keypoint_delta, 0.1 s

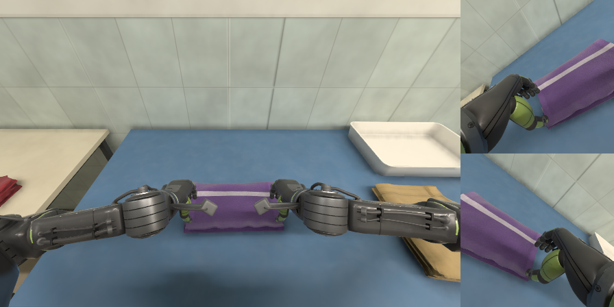R 132 466 291, -8 99 10, 0 -10 100, 55, tips 15 12 124, 21 82 125, 4 82 125, -12 82 122, -28 85 109. L -112 464 288, 8 99 11, 1 10 -99, 55, tips 15 -12 124, 21 -82 126, 4 -82 125, -13 -82 122, -27 -85 109. Base. Head 0 42. Camera 1328, 0 67 74, 100 0 0

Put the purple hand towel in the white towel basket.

R494516488503502502503497510t500500500i500500500m500500500r500500500l500500500 L507516487496503501496498510t500500500i500500500m500500500r500500500l500500500 B500500500 E500499
